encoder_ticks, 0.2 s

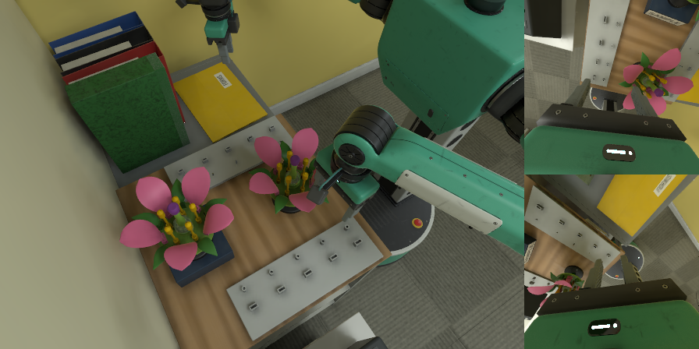R joints 106 63 -91 108 -74 102 86, 517 -339 1087, -8 4 -100, -63 -77 2, 34. L joints 116 41 -101 109 -71 89 -109, 535 167 1107, 4 -1 -100, 9 -100 2, 78. Torso joints 610. Base. Camera 799 349 1716, -24 -43 -87, -87 50 -1
3253,2763,1016,3276,1207,3205,3030,34,3372,2517,904,3284,1237,3058,805,78,610,0,0,2048

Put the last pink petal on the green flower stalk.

3253,2762,1016,3276,1207,3205,3030,34,3370,2524,903,3284,1236,3065,800,78,610,0,0,2048
